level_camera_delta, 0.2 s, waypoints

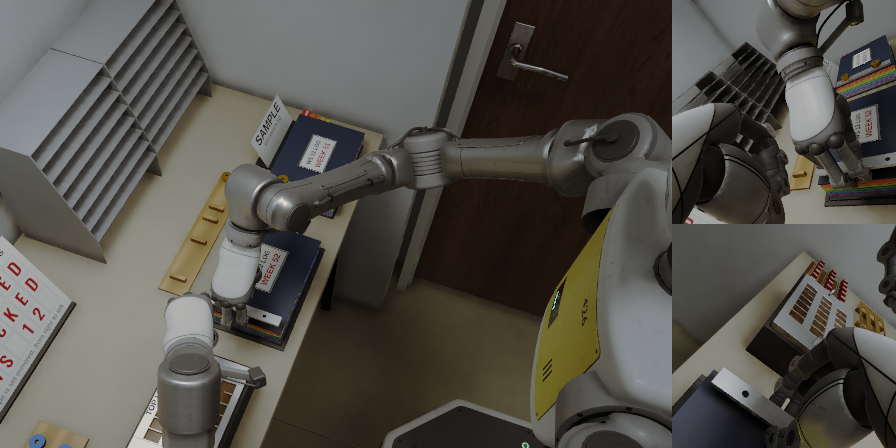R -83 1063 548, 0 100 3, -30 3 -95, 13, tips 16 36 134, 26 65 135, 7 65 135, -11 47 60. L -136 968 458, -5 96 26, 20 27 -94, 0, tips 25 -68 94, 24 -58 110, 6 -43 69, -11 -41 63. Base. Camera 1128, 6 82 57, 100 -8 0

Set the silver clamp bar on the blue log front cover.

R500506499501500500487t499513496i499494498m500494498r500499500 L500500500t499501509i499508465m500500500r500500500 B500500500
